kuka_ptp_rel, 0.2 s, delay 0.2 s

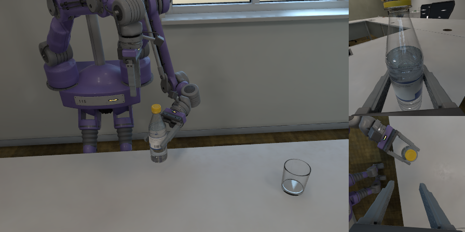R joints -39 38 71 -5 84 140, 470 210 306, 0 0 -100, 98 -18 0, 55. L joints 31 36 154 78 68 89, 498 262 114, 75 -59 -30, -62 -78 0, 58. Torso joints 281. Camera 1373 280 768, -84 5 -54, 7 100 -2

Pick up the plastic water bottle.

L: PTP_REL {A1 -1.30, A2 -0.57, A3 0.54, A4 -0.18, A5 0.00, A6 -0.09}
L: GRIP(54.5)
